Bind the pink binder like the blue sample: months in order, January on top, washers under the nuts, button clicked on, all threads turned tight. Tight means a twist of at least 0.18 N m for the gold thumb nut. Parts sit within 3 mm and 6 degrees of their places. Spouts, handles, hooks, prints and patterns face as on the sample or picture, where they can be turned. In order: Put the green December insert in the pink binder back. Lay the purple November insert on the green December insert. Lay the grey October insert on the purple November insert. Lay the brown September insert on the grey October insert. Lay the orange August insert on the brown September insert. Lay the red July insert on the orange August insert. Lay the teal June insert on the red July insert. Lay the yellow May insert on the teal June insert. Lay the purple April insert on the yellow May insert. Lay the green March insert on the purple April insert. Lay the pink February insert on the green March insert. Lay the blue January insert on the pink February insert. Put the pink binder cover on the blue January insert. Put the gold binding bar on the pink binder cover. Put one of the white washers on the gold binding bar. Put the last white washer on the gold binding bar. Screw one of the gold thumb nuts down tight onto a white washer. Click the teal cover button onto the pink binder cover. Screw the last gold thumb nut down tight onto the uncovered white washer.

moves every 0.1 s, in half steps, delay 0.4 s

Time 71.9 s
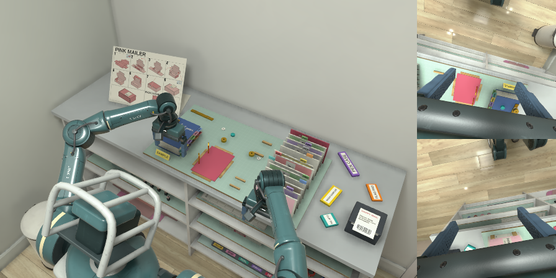C544 R545743406500600500413500550110e547692331 L467742487500600500413500550110e396700462

hold
B501500503
B505499509
B510498519
B515497529
B519496539
B524495548
B528495556
B531494563
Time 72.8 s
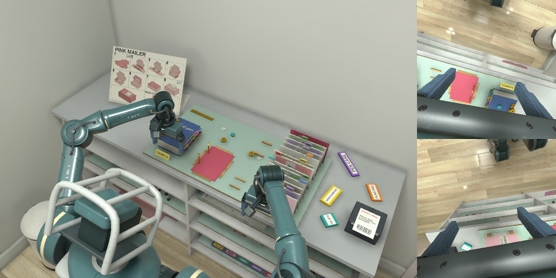C544 R545743414500600501411500546110e550692339 L463742491500600500411500546110e394700463

B534494569
B537494574
B539494578
B541493581
B542493583
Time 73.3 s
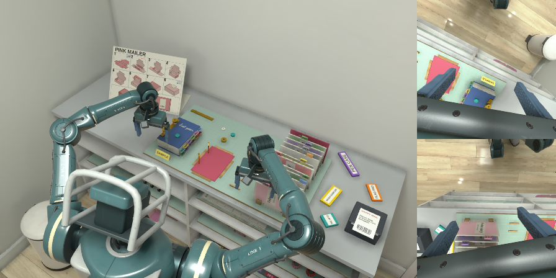C544 R540743448500600500403500526110e561692376 L443742506500600500403500526110e382700464

B542493583
B541494582
B540494580
B538494577
B536494573
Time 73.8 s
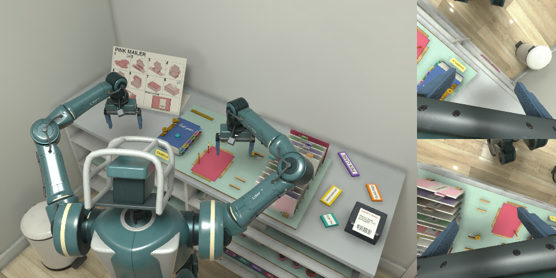C544 R522743494500600500400500496110e563692431 L412742521500600500400500497110e366700463

B534494568
B531494561
B527495553
B522496545
B518497537
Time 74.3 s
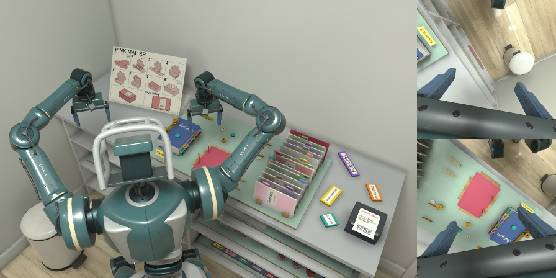C544 R493743529500600500405500469110e550692480 L380742525500600500405500469110e351700456

B513497528
B508498517
B504499507
hold
hold
